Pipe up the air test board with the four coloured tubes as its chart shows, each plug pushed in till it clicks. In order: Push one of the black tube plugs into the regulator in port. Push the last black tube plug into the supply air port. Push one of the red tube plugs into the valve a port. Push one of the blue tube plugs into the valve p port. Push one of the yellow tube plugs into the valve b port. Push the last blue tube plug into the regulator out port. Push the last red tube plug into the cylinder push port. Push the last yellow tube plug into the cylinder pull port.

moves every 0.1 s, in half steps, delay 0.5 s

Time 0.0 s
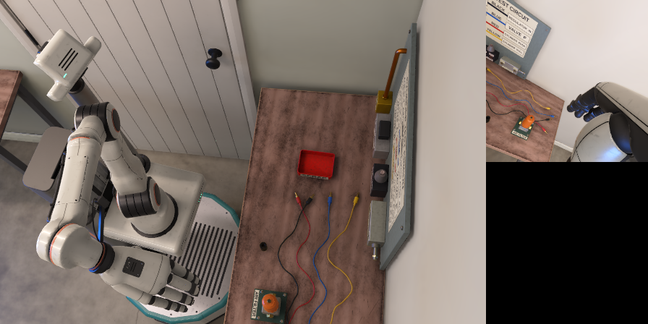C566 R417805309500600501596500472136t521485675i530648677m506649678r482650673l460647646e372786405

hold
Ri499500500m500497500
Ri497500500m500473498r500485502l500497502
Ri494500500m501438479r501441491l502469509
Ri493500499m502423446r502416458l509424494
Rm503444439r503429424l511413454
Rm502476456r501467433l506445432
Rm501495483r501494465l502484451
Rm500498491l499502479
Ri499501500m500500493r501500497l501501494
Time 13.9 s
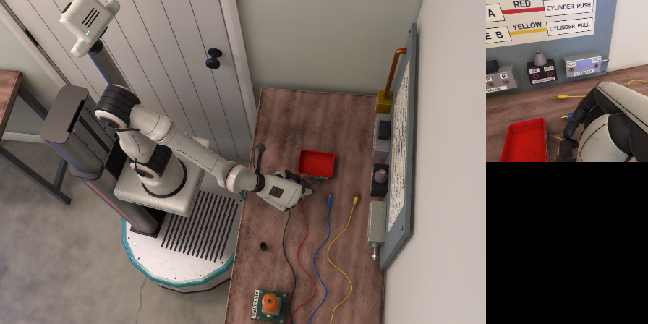C566 R500915413536577553577508436000t525550655i526578657m509563590r486558581l469559573e376797424

R519482567526498527500
R523486567521498530500
R528488567517500532500
R535492567512504534500
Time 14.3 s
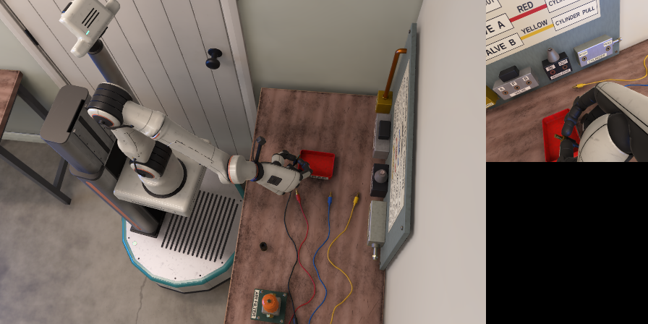C566 R500908429531563572575531441000t523551655i527578658m509564589r486560580l469559573e375797424

R539496566505506534500
R543498565500510532500
R548500562494514531500
R552504561490518528500
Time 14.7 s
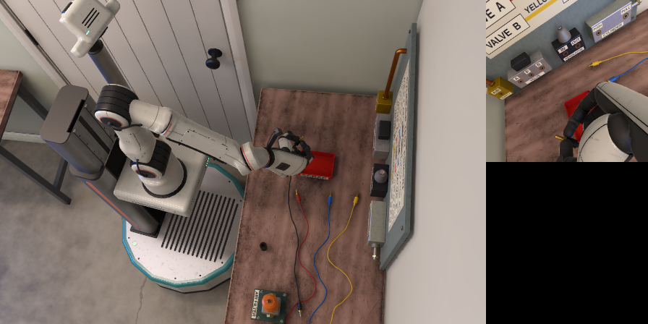C566 R504904445518553583566556449000t524551655i526578657m509564589r486561580l469559573e383797423

R553508558488522523500
R555510554484526516500
R554510548481528511500
R554512543481528506500
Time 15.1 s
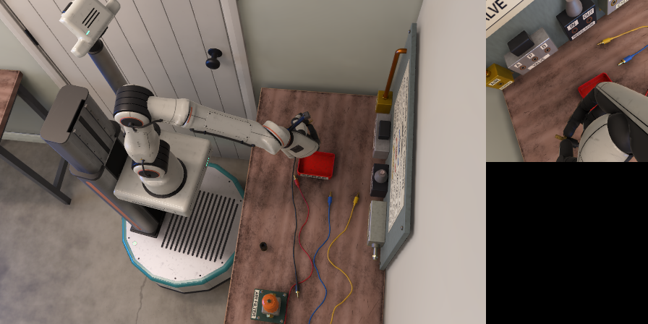C566 R512904460510555583546571447000t524551655i526578657m509564589r486561580l469559573e396799424

R552514540481530503500
R552516535481530499500
R550516532483530494500
R547516527484530491500
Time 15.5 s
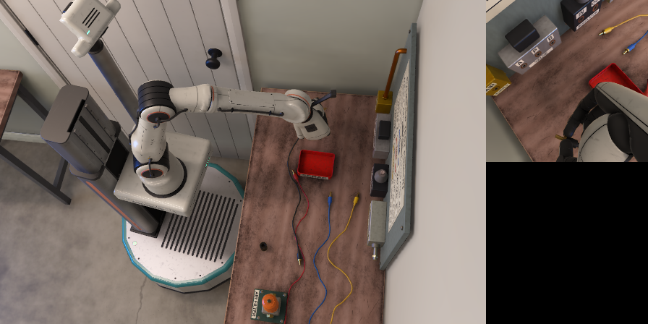C566 R525907472514566574523570433000t524551655i526578657m509564589r486561580l469559573e410804430

R541514521485528490500
R536512515490524490500t505518491i504482489l500500499
R530510509492520490500t505520490i504481488
R527508503496512493500
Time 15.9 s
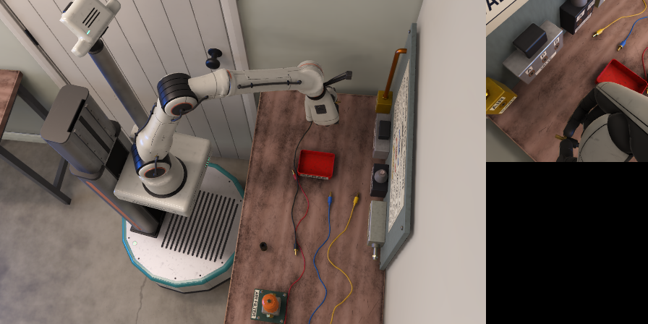C566 R538911480527577558506559420000t524551655i526578657m509564589r486561580l469559573e422811439

R522506499498506496500t504518491i504483490
R511502499t503514493i502487492m500501499r499501499l500501500
R502498499501500497500t503510496i502491495m500501498
Rm500500499
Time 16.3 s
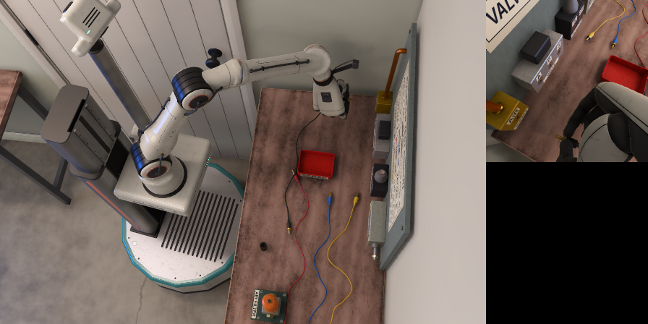C566 R548915484542580543493551414000t524551655i526578657m509564589r486561579l469559572e429817446

R496498497l501500500
Rm500499501
hold
hold
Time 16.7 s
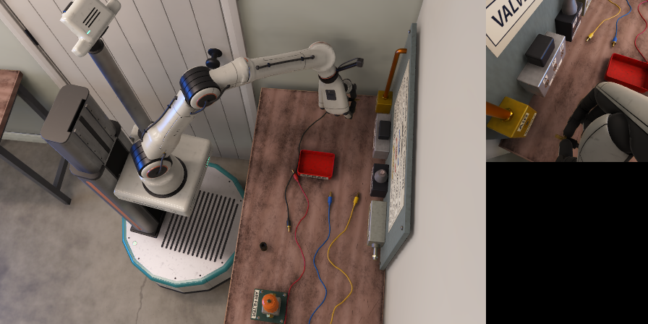C566 R552916484546579540490549414000t524551655i526578657m509565589r485562579l468560572e431820448

hold
hold
R510496497500498504500
R524494494499496507500
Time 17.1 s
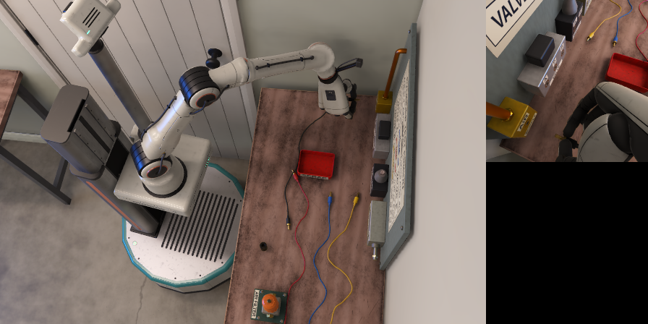C566 R552916484546579540491550414000t525551655i526578657m509564588r485562579l468560572e431819448

R535494492500496509500
R536494491502494508500t502510495
R533494493502494508500t502511494i502490494
R526496493501496506500t502513493i502488493l501499501
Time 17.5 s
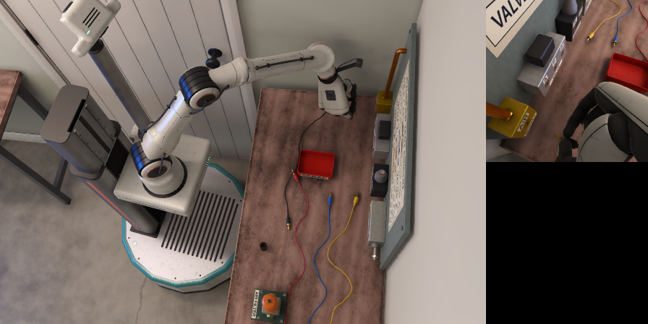C566 R553916484546579540490550414000t525551655i526578657m509564588r485562579l468560572e432820448

R518496495t502515492i502486492
R514496497t502514493
R510496497t502510495i502491495l500501500
R507498496
